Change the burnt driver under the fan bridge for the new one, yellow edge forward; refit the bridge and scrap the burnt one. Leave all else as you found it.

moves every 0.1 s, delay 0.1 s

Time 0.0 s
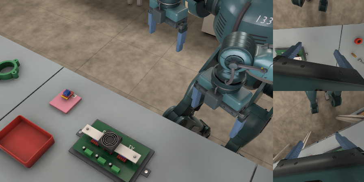C548 R521635421500600501564501423110e487592487 L546641349500600500564501423110e616598326

hold
B501499501
B503496503
B506491505
B510487507
B513483510
B516479513
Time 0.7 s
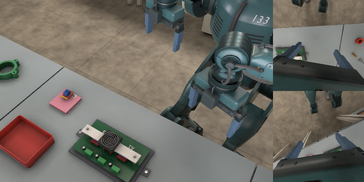C548 R518635421500600501565501424110e483592487 L544641350499600500565501424110e614598327

B519475515
B522472516
B524470518
B525467520
B527465521
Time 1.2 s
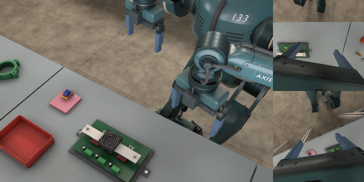C548 R501635419500600501570501429110e459592482 L531641350499600500570501428110e601598332

B528464522
B529463523
B529462523
B530462523
B530463522
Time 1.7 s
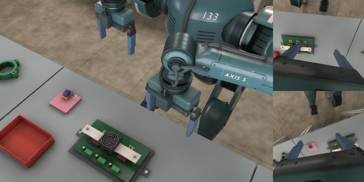C548 R481635416500600501575501434110e437592476 L517641349499600500575501434110e589598337

B529464522
B527465521
B525466520
B524469519
B522472517
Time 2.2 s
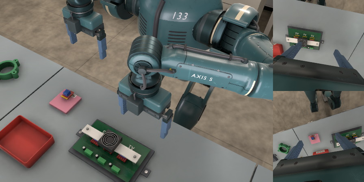C548 R458635410500600501581501441110e407592466 L500641347499600500581501441110e572598341

B519475515
B516478513
B514482511
B511486509
B507491506
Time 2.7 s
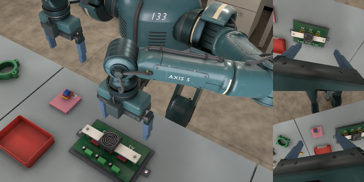C548 R446635406500600501583501445110e395592460 L491641345500600500583501445110e564598342

B504495503
hold
hold
hold
hold
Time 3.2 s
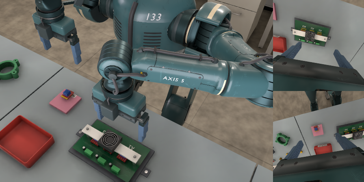C548 R444635405500600501584501446110e392592458 L489641344499600500584501446110e562598342

hold
R499507500500500500460 L497505502500500500460
R498515500500500500460 L494512505500500500460
R495528500500500500460 L488522509500500500460
R493539501500499500460 L484530512500501500466
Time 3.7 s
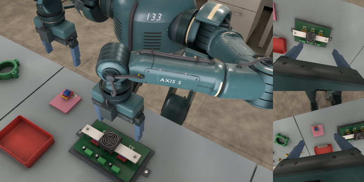C548 R443641405500600501584501446093e390595459 L486646346499600500584501446091e560600342

R492546501500499500460e491520504 L483535513
R492548501500499500460e492520504 L484535511
R492547500499500500468e493521503 L489527508
R493543500499500500500 L494517504
R495532501 L498508502
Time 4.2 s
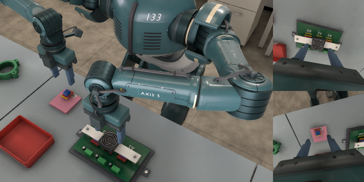C548 R439666406500600500585500447048e386607460 L479662351500600500583500445066e553605340

R497520501
R498509500 L500500500
R499503500
R500500500
hold
hold
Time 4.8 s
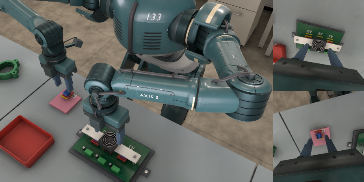C548 R438671406500600500585500447043e385610460 L479662351500600500583501445066e553606340

hold
R500504500500499500500 L500504500
R501508500 L500509500
R501513500501499500500 L500515500
R502516500 L501517499
R501514500 L501514500
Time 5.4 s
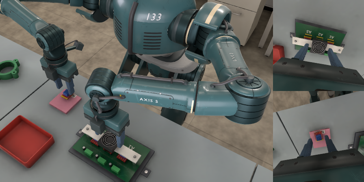C548 R438676406500600501586500448043e385612459 L479668351500600501583500445066e553608339

R501509500 L500509500
hold
R500501500 L500502500
R499500500500500500460 L500500500499500500460
R500500500500500500460 L500500500499500500460
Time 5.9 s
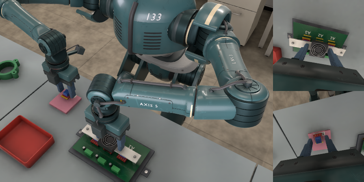C548 R439679406500600501586500448041e385613458 L479670351500600500583500445066e553610339

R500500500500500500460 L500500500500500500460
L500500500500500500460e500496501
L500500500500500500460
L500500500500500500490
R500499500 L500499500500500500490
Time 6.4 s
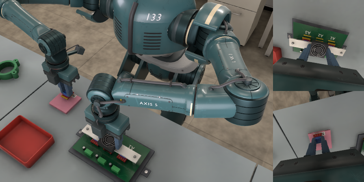C548 R439679406500600501586500448017e385613458 L479670351500600500583500445049e553609339

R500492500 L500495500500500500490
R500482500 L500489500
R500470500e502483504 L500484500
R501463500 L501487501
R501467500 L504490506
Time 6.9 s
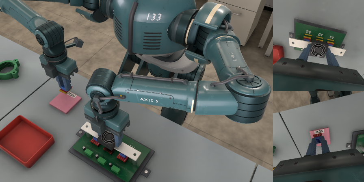C548 R439669406500600500586500448017e386610459 L479666351499600500583500445050e553607340

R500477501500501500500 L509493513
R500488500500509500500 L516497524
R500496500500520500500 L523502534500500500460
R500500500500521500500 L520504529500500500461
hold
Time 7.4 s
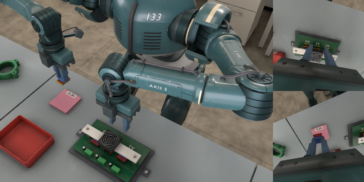C548 R439661406500600500572500431017e387605461 L488664364499600499583500445029e558605340

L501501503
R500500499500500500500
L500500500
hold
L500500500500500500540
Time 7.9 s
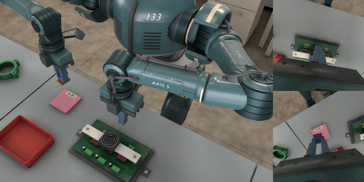C548 R439661406500600500571500429017e387604461 L488664365499600500583500445000e558605340

L497499496500500500540
L494499491500500500540
L491498486500500500540
L488497482500500500540
L487496481500500500540
